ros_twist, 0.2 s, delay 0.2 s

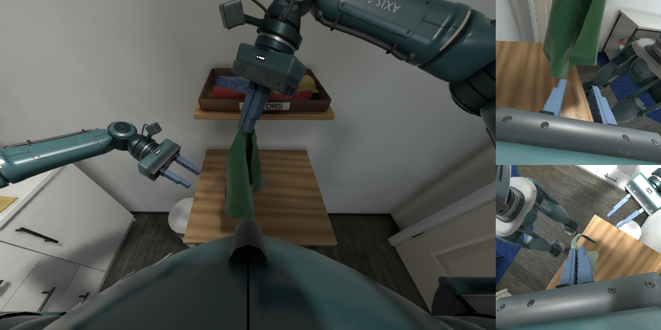R 373 3 415, -35 35 -87, 71 70 0, 2. L 396 161 224, -32 -83 -45, -94 35 1, 39. Base. Head 0 48. Camera 108 0 596, 67 0 -74, 0 -100 0

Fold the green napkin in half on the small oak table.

right_twist: {linear: {x: -0.002, y: 0.001, z: 0.002}, angular: {x: -0.03, y: -0.04, z: 0.54}}
right_gripper: {position: 0.003}
left_twist: {linear: {x: 0.011, y: -0.032, z: -0.002}, angular: {x: -0.08, y: 0.00, z: -0.26}}
left_gripper: {position: 0.039}
cmd_vel: {linear: {x: 0.000, y: 0.000}, angular: {z: 0.00}}
head: {pan: 0.00, tilt: 0.00}
